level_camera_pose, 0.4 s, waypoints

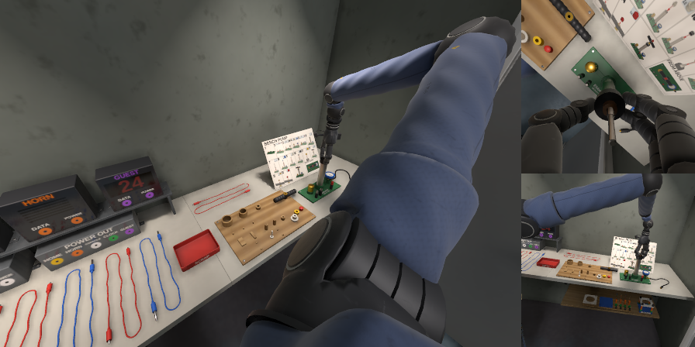R 354 500 892, 1 100 1, 19 -1 98, 39, tips 0 -30 176, 15 32 178, -15 30 178. Base. Head -57 33. Camera 700, 0 55 83, 100 0 0
R588625473501600501519499598039t500500500i500500500m500500500 B500500500 E500500

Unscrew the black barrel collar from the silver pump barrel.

R589625473501600501439499579024t500519494i500483496m500484495
